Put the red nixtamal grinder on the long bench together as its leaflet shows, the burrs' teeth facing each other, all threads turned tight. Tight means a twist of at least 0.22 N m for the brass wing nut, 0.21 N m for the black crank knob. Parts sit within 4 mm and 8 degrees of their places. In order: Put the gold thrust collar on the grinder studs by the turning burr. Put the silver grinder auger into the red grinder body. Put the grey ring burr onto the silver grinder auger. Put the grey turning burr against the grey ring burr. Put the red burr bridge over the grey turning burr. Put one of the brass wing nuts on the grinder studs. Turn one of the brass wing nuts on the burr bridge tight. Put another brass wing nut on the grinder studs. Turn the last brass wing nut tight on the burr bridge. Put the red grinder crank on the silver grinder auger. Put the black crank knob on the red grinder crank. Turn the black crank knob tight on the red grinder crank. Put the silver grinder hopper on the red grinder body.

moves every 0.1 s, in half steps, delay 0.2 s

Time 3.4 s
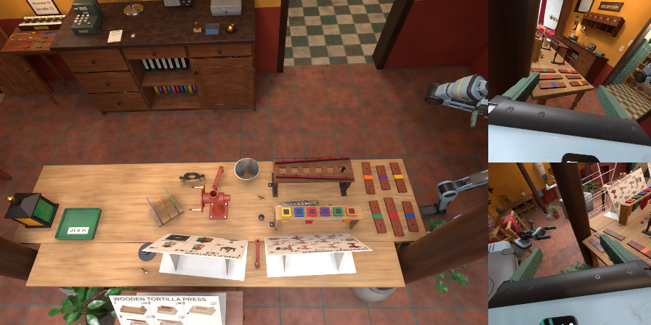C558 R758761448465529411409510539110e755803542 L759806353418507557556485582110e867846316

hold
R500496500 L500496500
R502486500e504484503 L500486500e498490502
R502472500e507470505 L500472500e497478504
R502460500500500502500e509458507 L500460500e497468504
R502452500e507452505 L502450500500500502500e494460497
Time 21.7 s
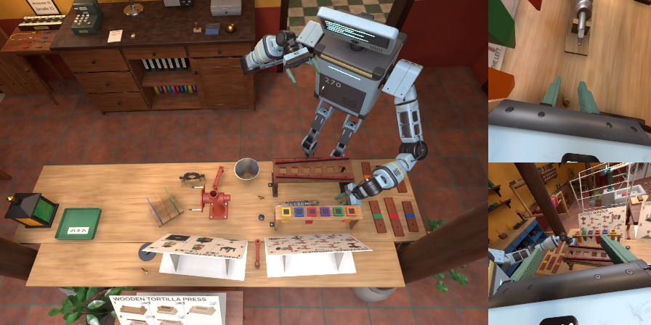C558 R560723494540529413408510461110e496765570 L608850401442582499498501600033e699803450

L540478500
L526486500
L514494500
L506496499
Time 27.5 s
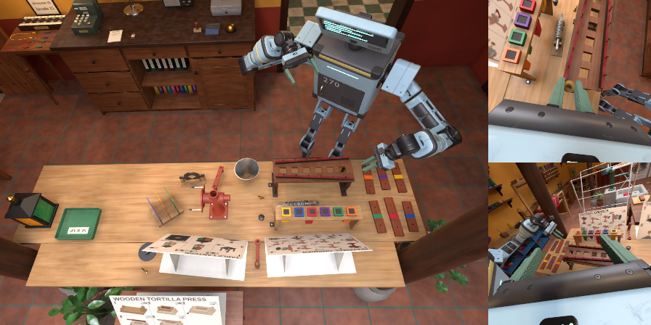C558 R559723494542529414409510460110e493765569 L627791420443582499498500600019e722778450

B503483517
B503481519
B503480521
B503478523
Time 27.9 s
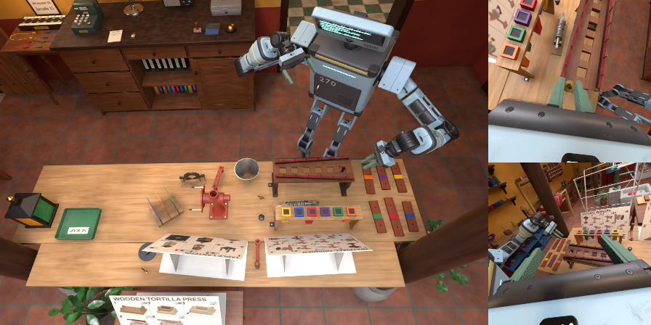C558 R557723494546529416411510455110e487765565 L627791423443582496493500600019e721778457

B503476524
B504474526
B504473528
B504472530
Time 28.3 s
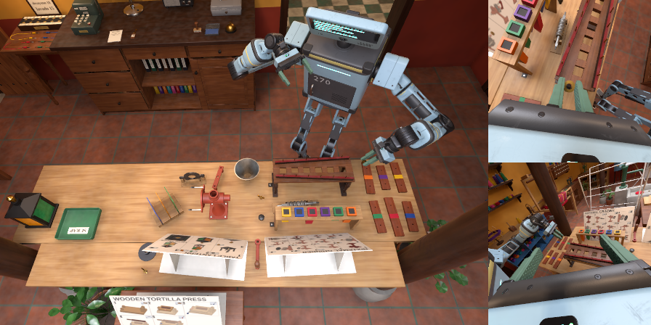C558 R553723493551529419414510450110e478765560 L628791428443582492487500599019e719778468

B505470531
B505468532
B505467534
B505466535
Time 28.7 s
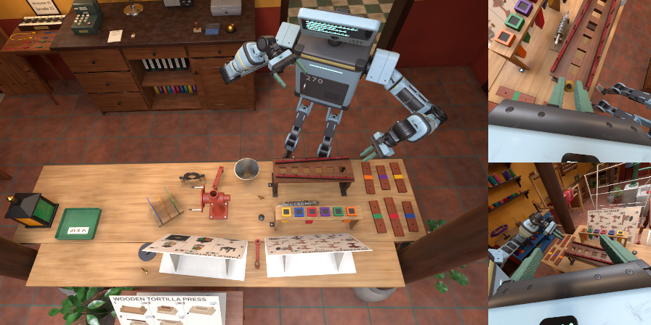C558 R547723492558529424419510442110e468765552 L628791433444582487478500598019e716778481

B506465536
B506464537
B506463538
B506462539
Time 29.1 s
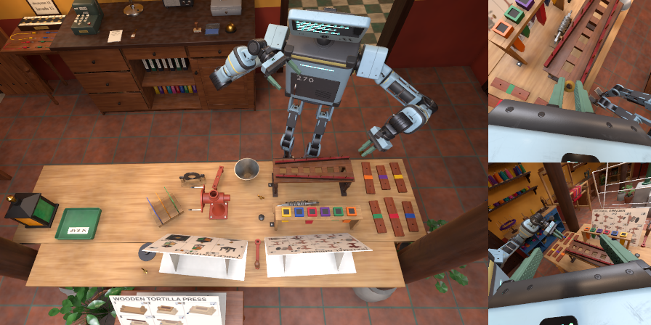C558 R541723490566529430426510434110e456765541 L628791440446582481468500595019e710778497

B506462540
B507461541
B507460541
L500500498 B507460542
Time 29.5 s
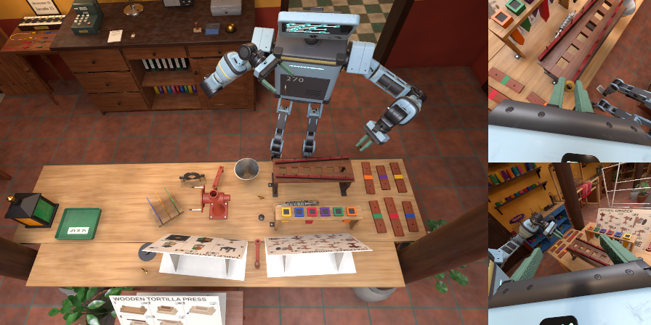C558 R535723487573529439434510426110e444765528 L627791448448582475457500590019e701778513

B506459542
B506459542
B507459542
B507459543
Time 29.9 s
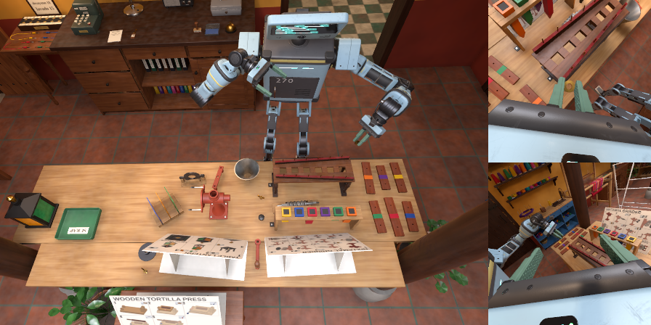C558 R528723483581529448444510418110e433765512 L625791455452582469446500584019e690778530

B507459542
B507460542
B507460542
B506460541
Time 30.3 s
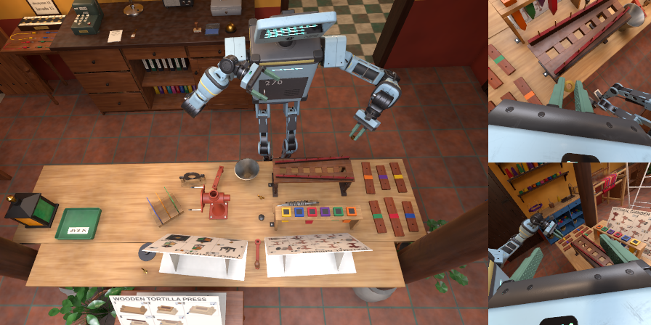C558 R522723478586529459454510412110e424765495 L621791463456582463436500577019e677778545

B506460541
B506461540
B506462540
B506462539
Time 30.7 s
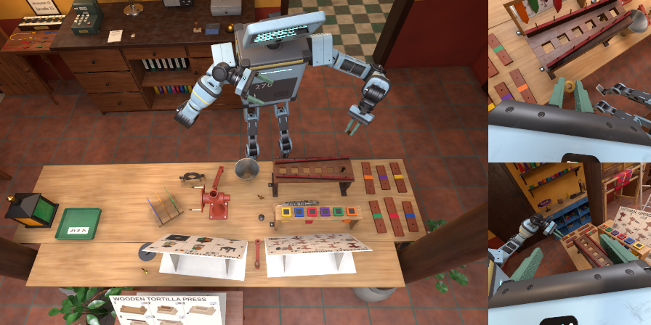C558 R517723473591529470466510407110e418765477 L617791470461582458427500568019e662778559

B506463538
B506464536
B506465536
B505467535
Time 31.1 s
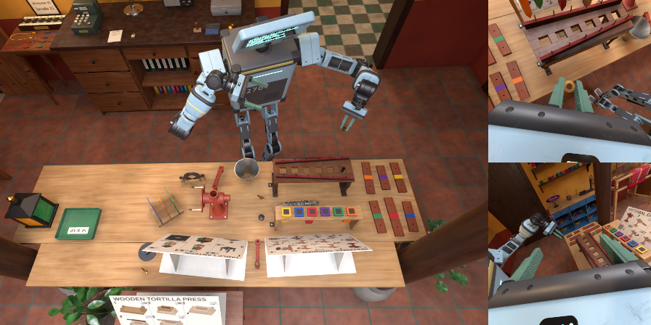C558 R513723467594529481477510403110e414765460 L613791476466582453419500559019e647778569

B505468533
B505469532
B505470531
B504472529
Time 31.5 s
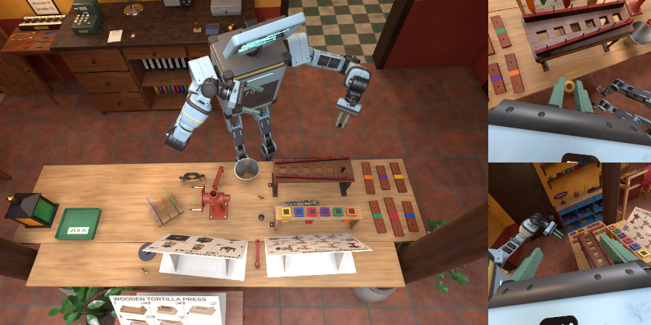C558 R510723461595529491487510401110e412765444 L608791481471582450414500550019e632778577

B504473527
B504475526
B503476525
B503478523
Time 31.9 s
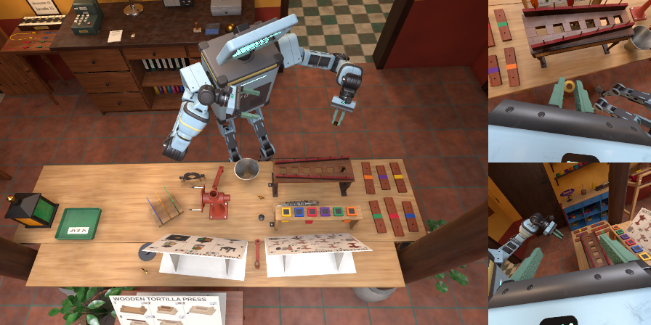C558 R507723456596529499496510401110e411765430 L604791484476582448409500542019e619778583

B503480520
B503482518
B502484517
B502486515
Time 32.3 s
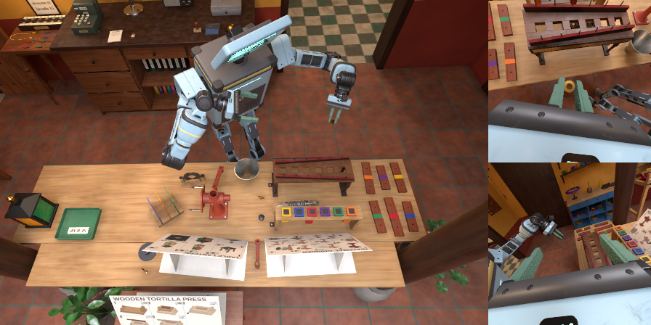C558 R506723452596529506503510401110e412765420 L600791487479582446407500536019e609778586

B502488513
B501489511
B501491509
B501494506
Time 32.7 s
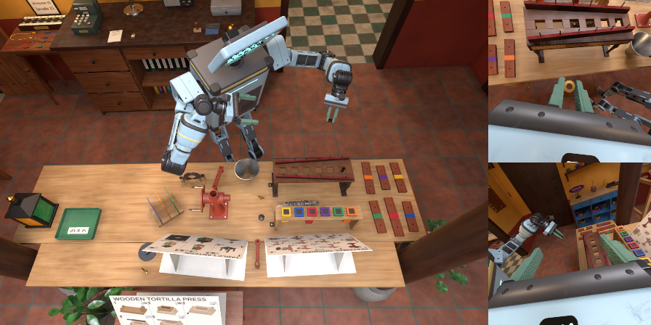C558 R505723450595529510507510401110e413765413 L598791489482582445405500532019e602778588

B501496504
hold
hold
hold
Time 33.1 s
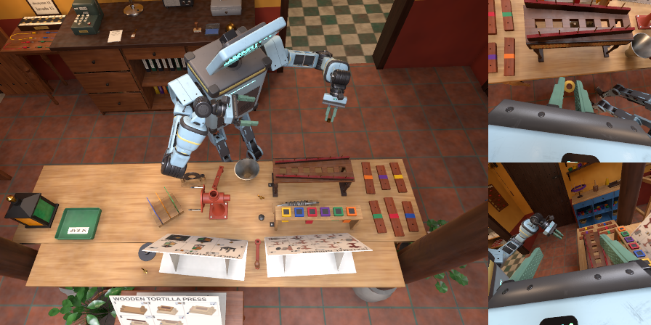C558 R505723448595529512510510401110e413765410 L596791489483582445405500530019e599778589

R509516491499500506495
R522536477496500512484
R534556465495500519500
R541572456494500523491
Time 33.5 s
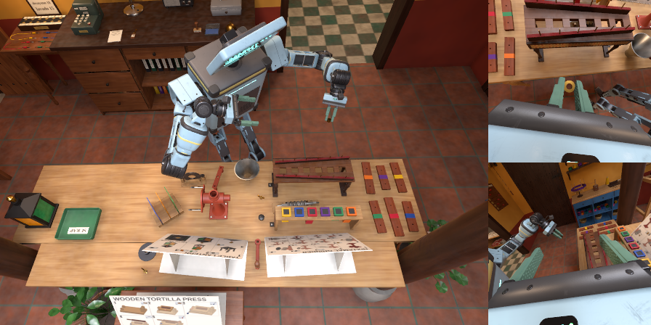C558 R506724448594531512509510401105e413765410 L596791489483582445405500530019e599778589

R544580450492500527500
R544582448492500527494
R546580450492502527500
R546582448492502527495
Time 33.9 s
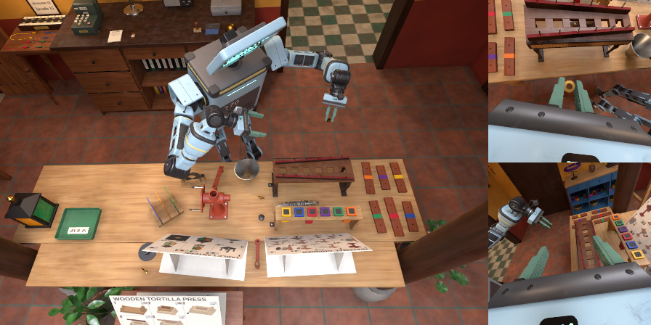C558 R514739439588546511508507401085e416768410 L597791489483582445405500530019e599778589

R544578450492500527500
R542576452492500527496
R541572454492502525500
R539570455494502523495
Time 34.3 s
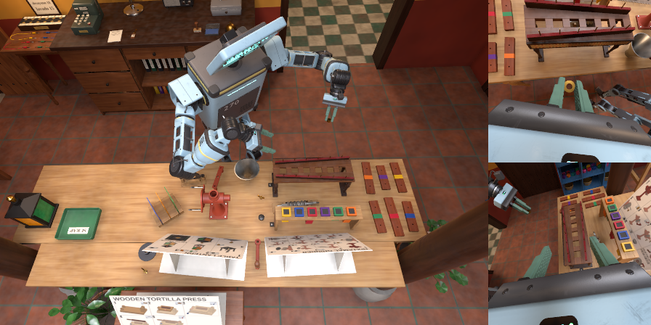C558 R524756428577564508507503400074e423770410 L597791489483582445405500530019e599778589

R537568457494500523500
R537566457492500523497
R537566457492502523500
R537566457492502523500
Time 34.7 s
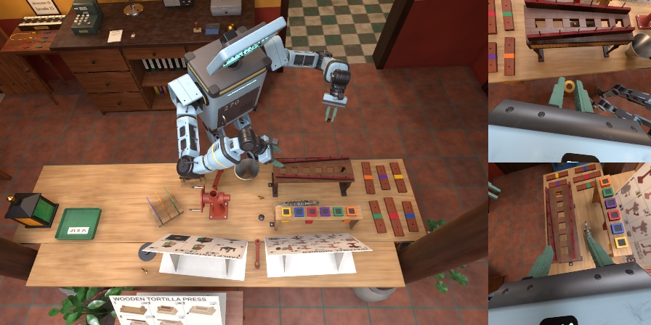C558 R532772418564577505507500400065e431770411 L596791489483582445405500530019e599778589

R537566457492500523500
R537564457493500521500
R535562459493500521500
R532558462493502519500
